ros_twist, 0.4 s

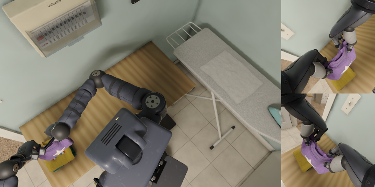R 442 110 266, -12 17 -98, 99 -2 -12, 3, tips 16 35 125, 24 53 126, 5 52 127, -12 47 122, -28 49 110. L 476 199 266, -20 -4 -98, -75 65 12, 2, tips 15 -35 125, 22 -51 126, 2 -53 127, -13 -48 122, -28 -49 110. Base. Camera -7 35 1266, 19 -33 -92, -87 -50 0

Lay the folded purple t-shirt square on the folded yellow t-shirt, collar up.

right_twist: {linear: {x: -0.055, y: 0.122, z: -0.015}, angular: {x: 0.07, y: 0.17, z: -0.17}}
right_gripper: {position: 0.000}
right_thumb: {thumb_x: 0.000, thumb_y: 0.000, thumb_z: 0.000}
right_index: {index_x: 0.000, index_y: 0.000, index_z: 0.000}
right_middle: {middle_x: 0.000, middle_y: 0.000, middle_z: 0.000}
right_ring: {ring_x: 0.000, ring_y: 0.000, ring_z: 0.000}
right_little: {little_x: 0.000, little_y: 0.000, little_z: 0.000}
left_twist: {linear: {x: -0.040, y: 0.121, z: -0.016}, angular: {x: 0.08, y: 0.17, z: -0.17}}
left_gripper: {position: 0.000}
left_thumb: {thumb_x: 0.000, thumb_y: 0.000, thumb_z: 0.000}
left_index: {index_x: 0.000, index_y: 0.000, index_z: 0.000}
left_middle: {middle_x: 0.000, middle_y: 0.000, middle_z: 0.000}
left_ring: {ring_x: 0.000, ring_y: 0.000, ring_z: 0.000}
left_little: {little_x: 0.000, little_y: 0.000, little_z: 0.000}
cmd_vel: {linear: {x: 0.000, y: 0.000}, angular: {z: 0.000}}
